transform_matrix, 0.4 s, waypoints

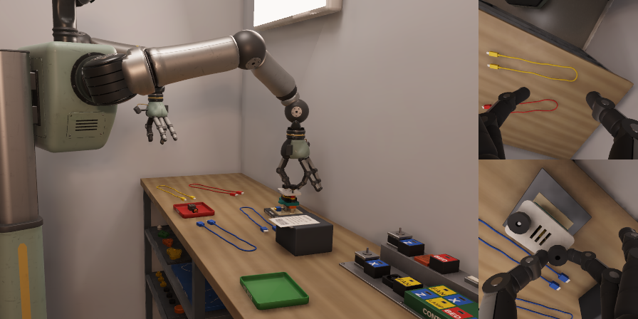R 660 -293 116, 0 0 -100, 36 -93 0, 19, tips 0 -20 144, 23 79 145, 0 17 146, -23 89 140. L 501 301 211, 0 0 -100, -1 100 0, 70, tips 0 44 145, 23 -102 129, 0 -43 147, -23 -103 129. Base. Camera -401 -1272 431, 64 75 -16, 76 -64 2
right matrix: 0.932 0.364 -0.002 0.660 0.364 -0.932 0.003 -0.293 -0.001 -0.004 -1.000 0.116; gripper: 0.019; thumb: 0.000 -0.020 0.144; index: 0.023 0.079 0.145; middle: 0.000 0.017 0.146; ring: -0.023 0.089 0.140
left matrix: -1.000 -0.009 0.000 0.501 -0.009 1.000 -0.002 0.301 0.000 -0.002 -1.000 0.211; gripper: 0.070; thumb: 0.000 0.044 0.145; index: 0.023 -0.102 0.129; middle: 0.000 -0.043 0.147; ring: -0.023 -0.103 0.129
base: 0.000 0.000 0.000

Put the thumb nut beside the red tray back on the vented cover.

right matrix: 0.931 0.364 -0.002 0.660 0.364 -0.931 0.003 -0.293 -0.001 -0.004 -1.000 0.108; gripper: 0.004; thumb: 0.000 -0.011 0.141; middle: 0.000 0.002 0.141
left matrix: -1.000 -0.009 0.000 0.502 -0.009 1.000 -0.001 0.301 0.000 -0.001 -1.000 0.211; index: 0.023 -0.103 0.129
